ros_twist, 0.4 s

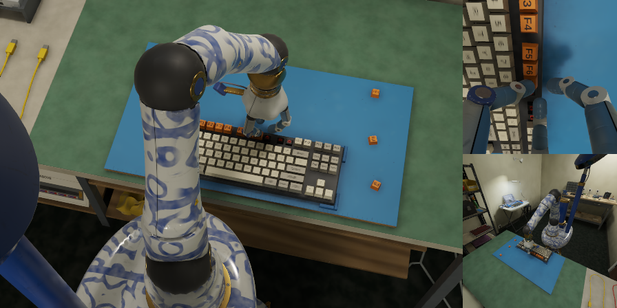R 431 -66 915, -1 1 -100, 87 -49 -2, 18, tips 0 -16 145, 15 9 147, -15 9 147. Base. Camera -254 -189 2132, 44 13 -89, 22 -97 -3

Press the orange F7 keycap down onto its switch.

twist: {linear: {x: 0.003, y: -0.010, z: 0.048}, angular: {x: 0.01, y: -0.01, z: 0.09}}
gripper: {position: 0.027}
thumb: {thumb_x: 0.000, thumb_y: -0.011, thumb_z: 0.001}
index: {index_x: 0.005, index_y: 0.002, index_z: 0.000}
middle: {middle_x: -0.004, middle_y: 0.003, middle_z: 0.001}
cmd_vel: {linear: {x: 0.000, y: 0.000}, angular: {z: -0.002}}
